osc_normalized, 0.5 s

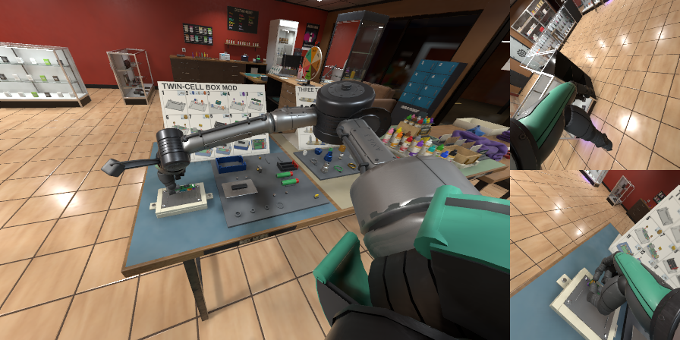R 559 -133 35, 5 0 -100, 99 -11 5, 0, tips 19 35 106, 19 54 108, 7 44 73, -10 41 65, -22 40 59. L 477 359 298, 0 0 -100, -85 -53 0, 96, tips 15 12 123, 21 -106 124, 4 -106 125, -13 -107 122, -28 -104 102. Base. Head -40 30. Camera 131 -59 398, 58 -56 -59, -64 -76 9

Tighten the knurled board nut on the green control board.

[0.000, 0.000, 0.000, 0.000, 0.000, 0.000, 0.90, -0.055, -0.040, 0.006, 0.025, 0.055, 0.007, 0.000, 0.000, 0.000, 0.000, 0.000, 0.000, 0.000, 0.000, 0.000, 0.000, 0.000, 0.000, 0.000, 0.000, 0.000, -1.00, 0.000, 0.000, 0.000, 0.000, 0.000, 0.000, 0.000, 0.000, 0.000, 0.000, 0.000, 0.000, 0.000, 0.000, 0.000, 0.000, 0.000, 0.000, 0.000, 0.000]
